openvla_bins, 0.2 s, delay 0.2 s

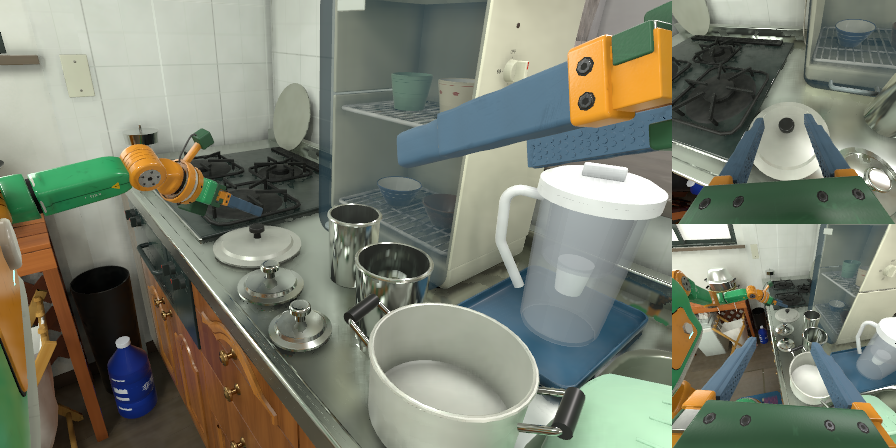R 82 -40 219, -41 1 91, 91 -5 41, 80. L -181 -34 800, 45 21 87, 84 24 -49, 58. Camera 1265, 2 -91 -42

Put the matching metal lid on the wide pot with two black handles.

128 128 128 128 128 128 255 134 141 144 128 128 128 185
